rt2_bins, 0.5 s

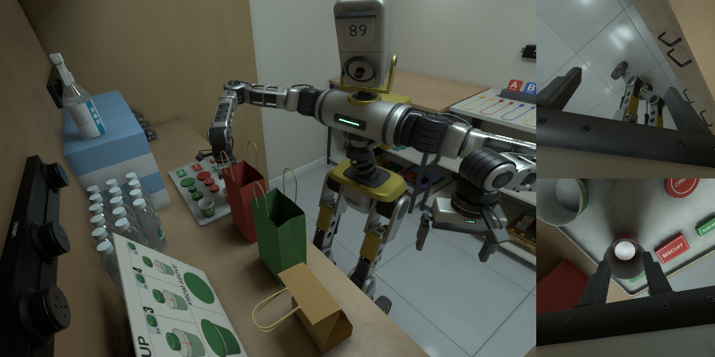R 423 -283 975, 0 0 -100, -57 -82 0, 42. L 291 395 1072, 0 0 -100, 50 -87 0, 110. Base. Camera 818 458 1574, -50 -65 -57, -74 66 -9

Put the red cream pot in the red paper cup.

0 132 85 135 129 129 94 124 128 128 128 128 128 128 0 128 128 128
